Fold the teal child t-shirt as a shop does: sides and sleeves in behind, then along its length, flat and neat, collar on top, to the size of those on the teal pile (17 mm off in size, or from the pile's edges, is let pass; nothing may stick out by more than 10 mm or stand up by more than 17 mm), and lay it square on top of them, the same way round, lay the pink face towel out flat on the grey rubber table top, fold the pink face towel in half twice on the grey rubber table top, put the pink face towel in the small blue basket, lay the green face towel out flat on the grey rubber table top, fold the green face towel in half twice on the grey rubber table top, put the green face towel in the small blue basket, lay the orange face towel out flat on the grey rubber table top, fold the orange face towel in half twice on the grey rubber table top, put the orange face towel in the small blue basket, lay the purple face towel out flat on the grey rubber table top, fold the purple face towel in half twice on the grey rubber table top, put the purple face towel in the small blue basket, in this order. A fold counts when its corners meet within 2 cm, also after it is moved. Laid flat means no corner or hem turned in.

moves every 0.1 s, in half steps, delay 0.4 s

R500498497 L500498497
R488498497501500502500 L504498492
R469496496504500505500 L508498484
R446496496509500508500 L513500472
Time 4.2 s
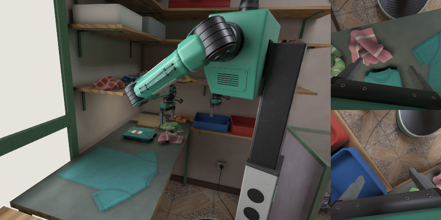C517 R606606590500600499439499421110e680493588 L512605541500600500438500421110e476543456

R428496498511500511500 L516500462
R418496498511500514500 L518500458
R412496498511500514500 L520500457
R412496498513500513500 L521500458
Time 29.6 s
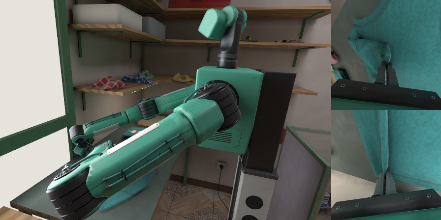C517 R401644490497583556472553420003e486571491 L464643453532580550435557450004e461574337

R509496505 L505500504
hold
hold
hold
R504496499496500501510 L500498497498500504500
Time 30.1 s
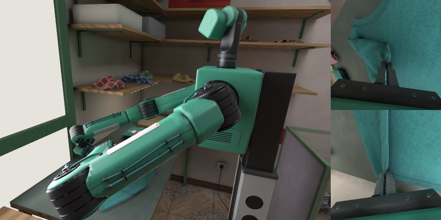C517 R401644490497583556472553420003e487571492 L464643453532580550435557450004e461574337

R503496498491500502500 L499498498493500508509
R503496498488500504500 L496496498491500512500
R502496493486500505509 L495496496488500514510
R501494492485500507500 L494498495488500514500
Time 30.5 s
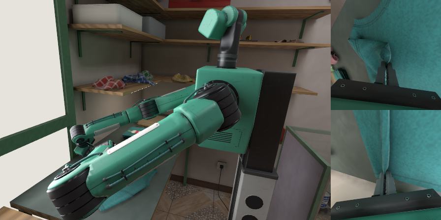C517 R402644490497583556472553420003e487571493 L464643453532580550435557450004e461575337

R501494492484500505509 L494496495489502516509
R499494493484500505500 L495496494488502517500
R498494491485500507509e502496522 L495496496488500517509
R499496493485500507500 L495496496488500514500
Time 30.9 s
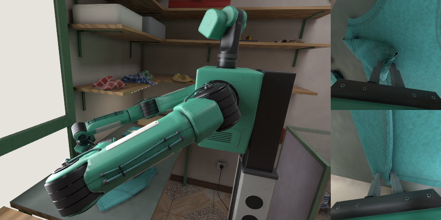C517 R401644488495588548470544415022e487572499 L463643452524586544430547446022e460572338

R499494493484500505504 L494496495488500514504
R501496494487500503500 L496496495491500512500
R502496496492500503500 L498498497495500509500
R503496498497500502500
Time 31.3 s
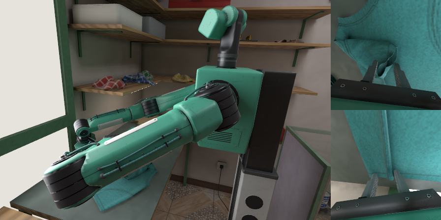C517 R401643487491592538469534411040e488573506 L461642451515592538426535443040e457570341

L503498500498500501500
hold
hold
L501498502
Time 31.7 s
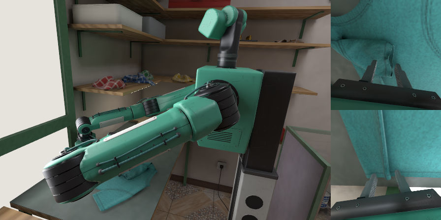C517 R400642485489595530468525409044e489573511 L460642450507595531423525441044e456568343

hold
R501498502
R501500502 L502498503
hold
L501498502
hold
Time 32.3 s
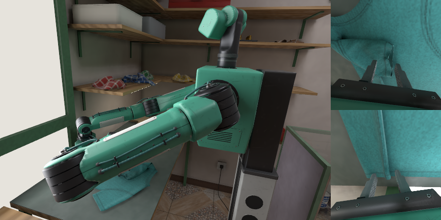C517 R400642485488595530468525409044e489574511 L460642450506595531423524441044e456568343

hold
R505484504494500502500 L496482498498496504500
R510470503490500503500 L491464495493492508500
R516458505486500505500 L482450494489490511500
R524454504484500505500 L475446491488488514500
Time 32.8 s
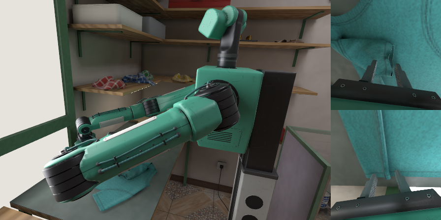C517 R400643485488595530468525409044e489573511 L459642450506595531423524441044e456568343

R529462505484502505500 L473458491491486512500
R535472506488502504500 L473474491492486509500
R541478506494504502500 L468482492494486505500
R546480507496506501497 L467486493495486504497
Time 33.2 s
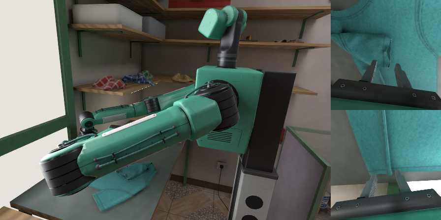C517 R401637485486596523467518407044e490574518 L457635449500596527425518436044e454564343

R555484508496506501500e526510546 L464488493495486504497
R563486509496504501500e531510549 L462488497497486502500
R569486510497504502500e534514547 L459490496497486502500
R575486508497506502500e538518546 L458492498495488504500
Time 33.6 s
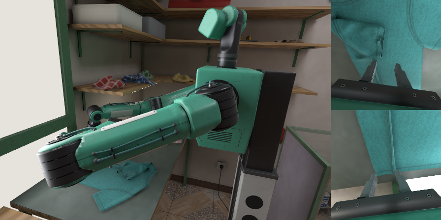C517 R408630487483597515465509407044e495576531 L450629447491597521431509428044e453560344

R582490507496506501500e541520546 L455494497495488504500
R586490506496506501500 L450492498497486502500
R593494509496506501500 L448494498497486502500
R595494507496504501500 L449496499495488504500
